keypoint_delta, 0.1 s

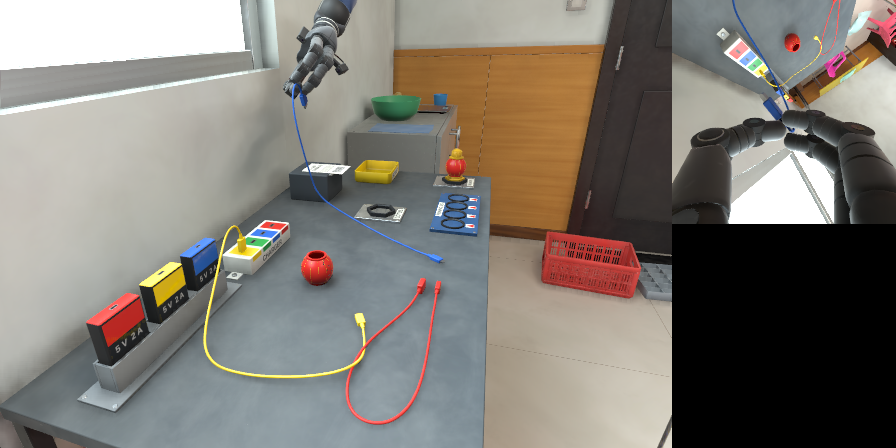R -81 93 900, -29 54 -79, 61 -54 -59, 0, tips 0 -9 158, 15 7 160, -15 11 159. Base. Camera 397, -1 40 91, 100 3 0

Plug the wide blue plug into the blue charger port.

R474513449490478489497471487t500502499i500497499m500500501 B500500500
